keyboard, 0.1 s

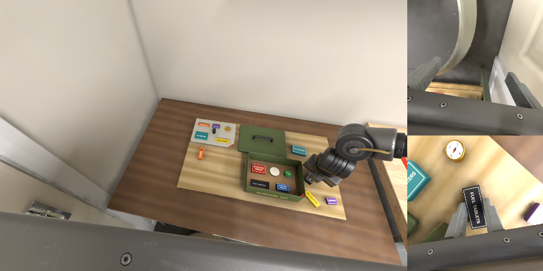R 431 667 278, 24 95 21, 66 0 -75, 27. L -270 1094 -18, 1 100 9, -94 -2 33, 110. Camera 1519, 0 82 57, 100 0 0

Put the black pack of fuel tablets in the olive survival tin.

R> x3
